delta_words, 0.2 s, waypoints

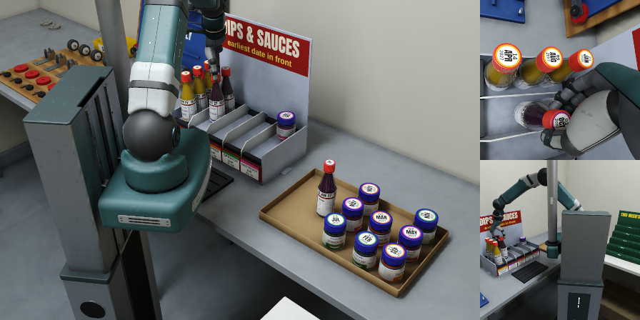R -95 728 1457, 8 90 -42, -3 42 91, 23, tips 15 30 124, 24 67 125, 7 69 125. Base. Camera 963, -2 58 81, 100 3 0

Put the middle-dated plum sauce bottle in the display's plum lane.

R up 5 tipaway 0 close 15t501512497i499493499m500493498 B500500500
